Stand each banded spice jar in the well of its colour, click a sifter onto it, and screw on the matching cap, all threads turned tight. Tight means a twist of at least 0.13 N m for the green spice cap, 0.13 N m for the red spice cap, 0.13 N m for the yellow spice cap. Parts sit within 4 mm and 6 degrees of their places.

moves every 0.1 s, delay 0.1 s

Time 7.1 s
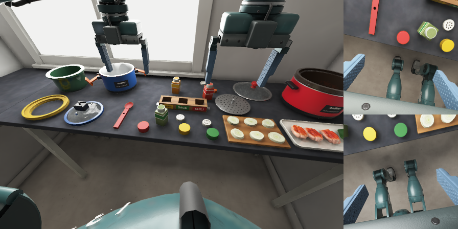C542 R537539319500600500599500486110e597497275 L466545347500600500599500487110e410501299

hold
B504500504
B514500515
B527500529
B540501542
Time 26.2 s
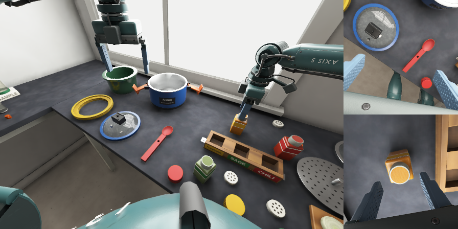C542 R570586344500600500454500411060e609521280 L466545347500600500599500487110e410501299

R505513498
R504522499
R502527500
R500524500
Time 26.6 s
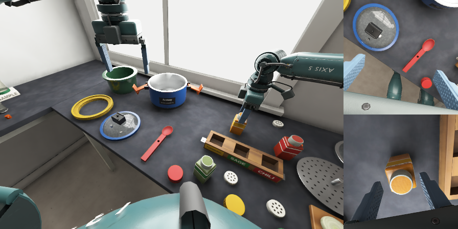C542 R572593344500600500454500411060e610523280 L466545347500600500599500487110e410501299

R500518500
R500510500500501500500
hold
hold
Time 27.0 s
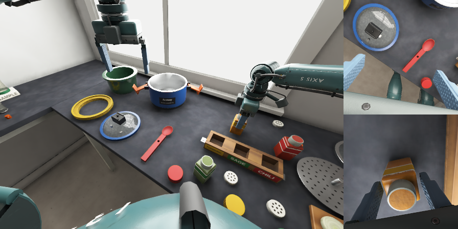C542 R572599344500600500453500412060e610526281 L466545347500600500599500487110e410501299

R500500500500500500476
hold
hold
hold
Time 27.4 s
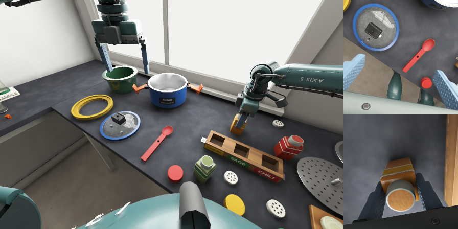C542 R572599344500600500453500412045e610527281 L466545347500600500599500487110e410501299

hold
hold
R500493499
R498485498
R492475495500501500500
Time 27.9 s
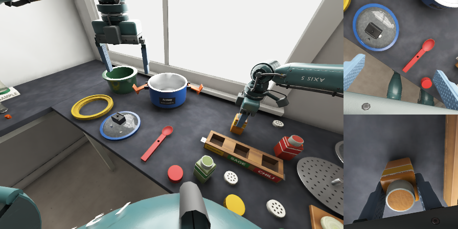C543 R572597343500600500453500412045e610526281 L466545347500600500599500487110e410501298

R485469490500502500500e498482496
R476468483500503500500
R469472477
R464481474500502500500
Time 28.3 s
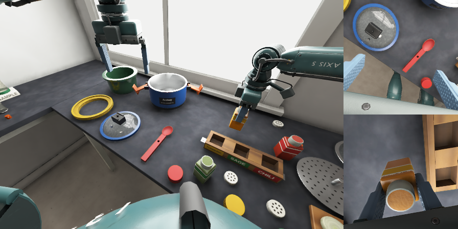C542 R564585338500600500450500413045e610520279 L466545347500600500599500487110e410501299

R462490473500503500500
R464501475499503500500
R469508479499503501500
R479512485
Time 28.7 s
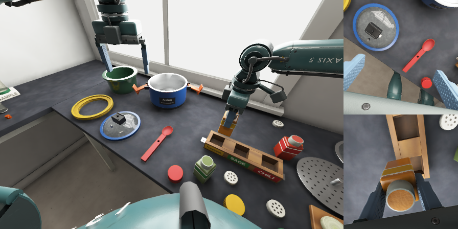C542 R549583328501600500447500415045e607515280 L466545347500600500599500487110e410501299

R488510491e494498504
R495505496e496497502
Re499499500
R500500500
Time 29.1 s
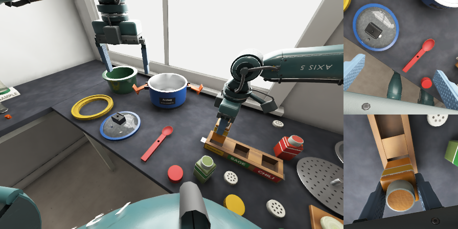C542 R544586324500600500446500416045e604515282 L466545347500600500599500487110e410501299

hold
R500500500
R500506501
R500512501500501500500
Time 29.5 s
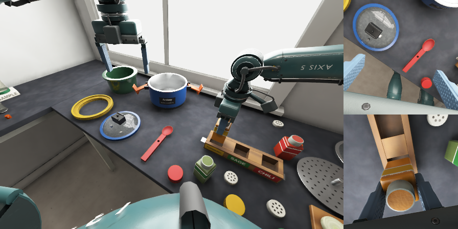C542 R544586324499600500446500416045e604515282 L466545347500600500599500487110e410501299

R500514501
R500513500
R500515500
R500517500
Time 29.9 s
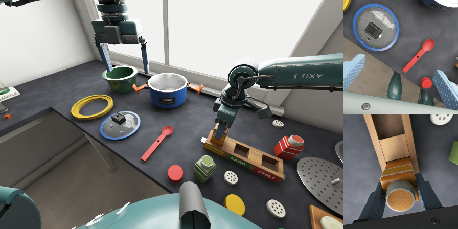C542 R544592324500600500445500416045e604517283 L466545347500600500599500487110e410501299

R500515500
R500511500
R500505500
hold
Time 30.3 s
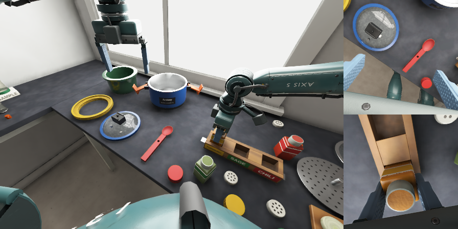C542 R544597325500600500445500416045e604520284 L466545347500600500599500487110e410501299

hold
R501503500500500500515
hold
R500503500
hold
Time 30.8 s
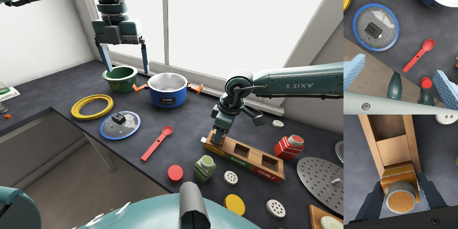C542 R544598324500600500445500416057e604520284 L466545347500600500599500487110e410501299

hold
hold
R500492500500501500500
R500483500500502500500
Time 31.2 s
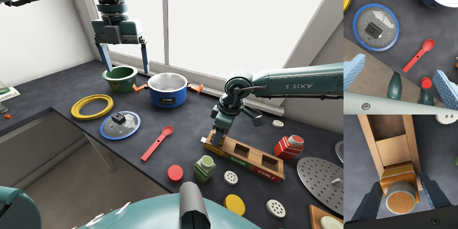C542 R544598324500600500445500416060e604520284 L466545347500600500599500487110e410501299

R499471498500504500500
R498462496500506500500
R494458490500508500500e498477491
R489461484500508500514e496476491
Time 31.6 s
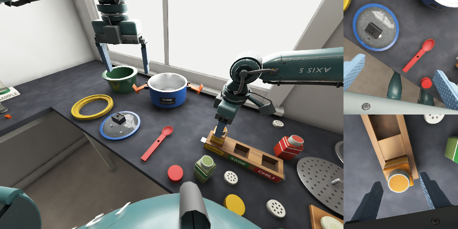C542 R543585323500600500439500420060e604516282 L466545347500600500599500487110e410501299

R484472477499508499500
R481486471499508500500
R477501466500508500500
R476512463500508500500
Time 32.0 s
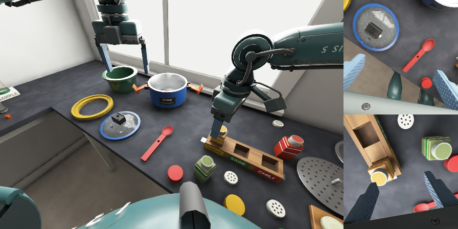C542 R536575313500600500430500428074e603507279 L466545347500600500599500487110e410501299

R476520465500508500500
R480522470499508500500e484496509
R486518478499506500500
R491512487500504501500
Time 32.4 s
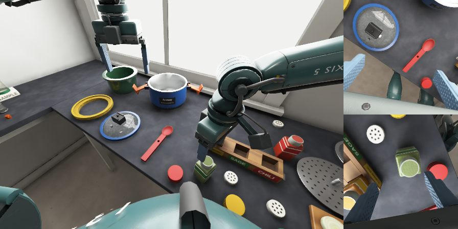C542 R527583299500600500423500437074e597505282 L466545347500600500599500487110e410501299

R495506494
R499502498
R500500500
hold
R500501500500500500486
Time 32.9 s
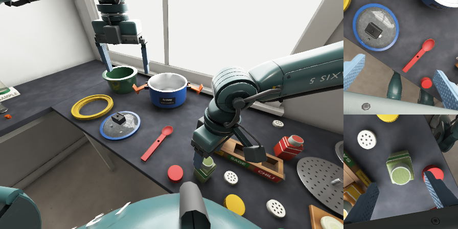C542 R525585297500600500421500439074e595505283 L466545347500600500599500487110e410501299

R501507499
R502514497500499500500
R501523497
R500527498
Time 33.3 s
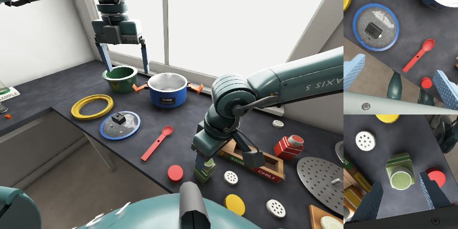C542 R525589296500600500422500438060e595506284 L466545347500600500599500487110e410501299

R500525499
R500518500
R500509500
R500503501
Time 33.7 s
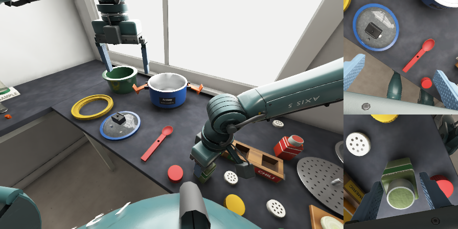C542 R525599296500600500422500438060e593511288 L466545347500600500599500487110e410501299

hold
hold
R500500500500500500476
hold
hold
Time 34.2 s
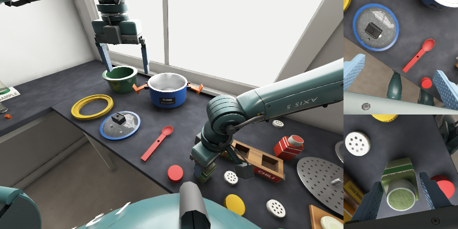C542 R525599296500600500422500438056e593511288 L466545347500600500599500487110e410501299

hold
hold
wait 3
R500493500
R501484500500498500500
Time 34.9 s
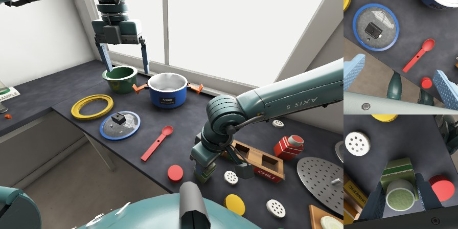C542 R525599296500600500422500438045e593511288 L466545347500600500599500487110e410501299

R504473501500496500500e508486488
R509465503500494500500
R516464508500493500500
R525470512500492500500
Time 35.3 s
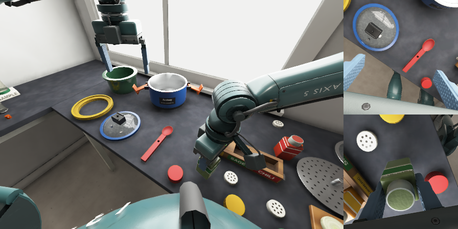C542 R527589296500600500425500434045e597507283 L466545347500600500599500487110e410501299

R535481517500492500500
R542491520500491499500
R544501521500491499500
R544507521500491500500e525515480
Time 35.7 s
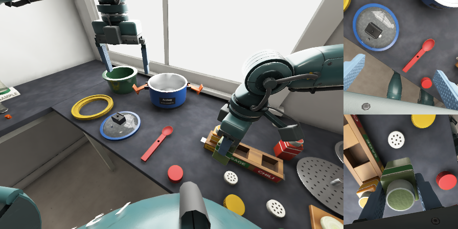C542 R541580303500600500434500425045e609509274 L466545347500600500599500487110e410501299

R541511518500492500500
R535512516500493500500
R525510512500495499500
R515507508501496499500
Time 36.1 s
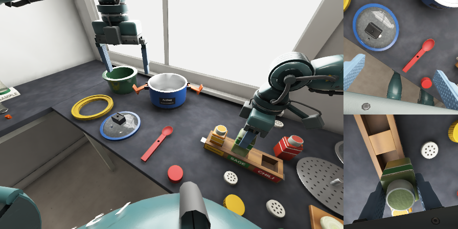C542 R559584310499600500443499418045e618516266 L466545347500600500599500487110e410501299

R507503504
hold
hold
hold
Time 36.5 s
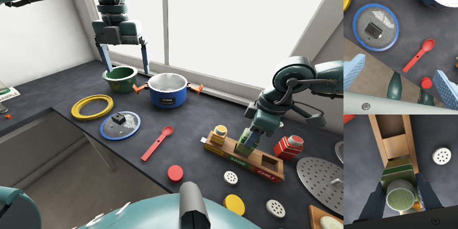C542 R563586312500600500446500416045e620518265 L466545347500600500599500487110e410501299

R499505500
R499510500
R500512500499501500500
R500512500
R500515500
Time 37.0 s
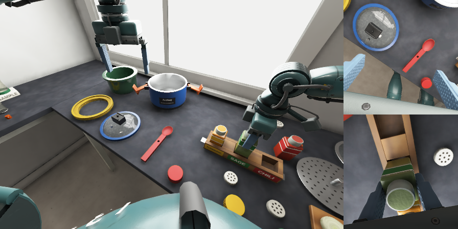C542 R563590313500600500445500416045e620519266 L466545347500600500599500487110e410501299

R500517499
R499514500
R499510500
R500505500
